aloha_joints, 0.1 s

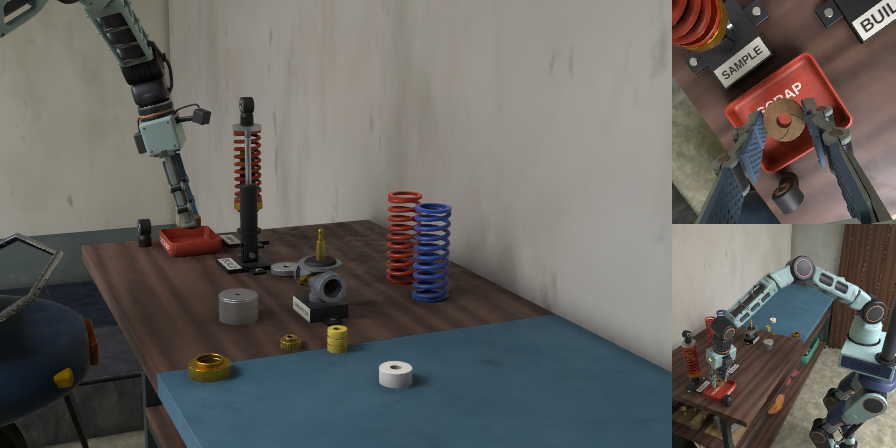R joints -30 57 29 71 -46 57 -89, 529 422 69, 25 -8 -97, -33 -94 -1, 39. Torso joints 351. Base. Camera 173 -1177 441, 37 90 -24, 93 -37 1
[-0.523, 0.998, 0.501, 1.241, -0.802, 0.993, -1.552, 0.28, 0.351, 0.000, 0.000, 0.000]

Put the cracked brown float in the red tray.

[-0.529, 1.026, 0.485, 1.248, -0.817, 0.959, -1.534, 0.27, 0.351, 0.000, 0.000, 0.000]
